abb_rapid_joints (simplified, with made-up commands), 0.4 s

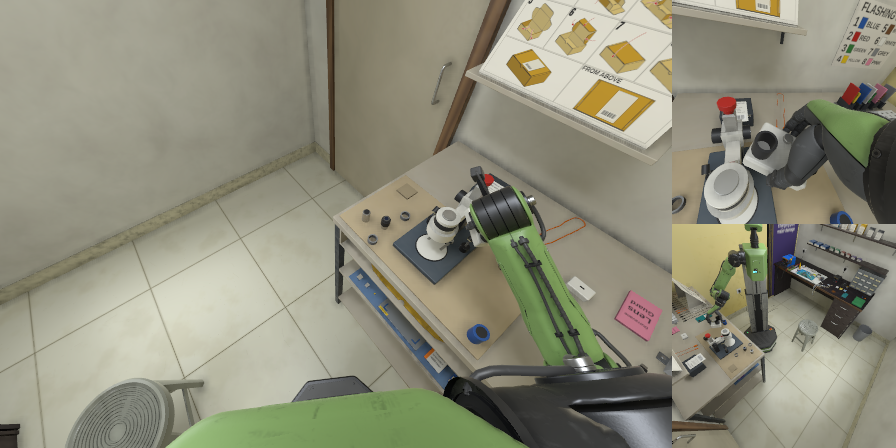R joints 3 39 128 -112 102, 439 -393 234, 39 0 -92, 0 -100 0, 64, tips 15 7 125, 20 85 125, 4 86 125, -13 86 122. Torso joints 838. Base. Camera 122 -8 742, 57 -6 -82, -11 -99 0
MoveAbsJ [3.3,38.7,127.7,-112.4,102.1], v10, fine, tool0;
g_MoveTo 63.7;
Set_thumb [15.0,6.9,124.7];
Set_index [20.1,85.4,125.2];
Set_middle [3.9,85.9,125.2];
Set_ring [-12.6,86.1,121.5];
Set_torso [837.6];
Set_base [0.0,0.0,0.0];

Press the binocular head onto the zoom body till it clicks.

MoveAbsJ [6.5,36.1,126.0,-111.2,91.2], v60, fine, tool0;
g_MoveTo 48.9;
Set_thumb [17.5,48.9,115.7];
Set_index [20.0,59.5,121.2];
Set_middle [4.1,73.2,123.3];
Set_ring [-11.7,79.9,120.9];
